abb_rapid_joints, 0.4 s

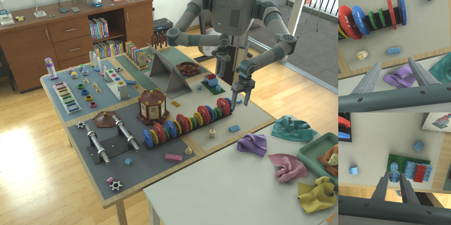R joints 73 8 -91 116 -107 94 142, 411 65 928, 0 0 -100, -56 -83 0, 30. L joints 85 33 -90 63 87 -85 83, 757 306 973, 0 0 -100, -80 60 0, 80. Torso joints 783. Base. Camera 2126 556 2024, -68 -36 -64, -46 89 0
T_ROB_R: MoveAbsJ [73.1,7.7,-91.2,116.1,-106.9,94.2,142.1], vmax, fine, tool0;
T_ROB_R: g_MoveTo 30.1;
T_ROB_L: MoveAbsJ [84.5,33.2,-89.7,63.2,86.9,-85.0,83.2], vmax, fine, tool0;
T_ROB_L: g_MoveTo 79.5;
Set_torso [783.3];
Set_base [0.0,0.0,0.0];

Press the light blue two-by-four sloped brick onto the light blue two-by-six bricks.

T_ROB_R: MoveAbsJ [73.1,7.6,-91.2,115.8,-106.9,94.2,142.0], vmax, fine, tool0;
T_ROB_R: g_MoveTo 20.2;
T_ROB_L: MoveAbsJ [84.4,33.2,-89.7,63.0,87.0,-85.0,83.0], vmax, fine, tool0;
Set_base [0.0,0.4,0.0];
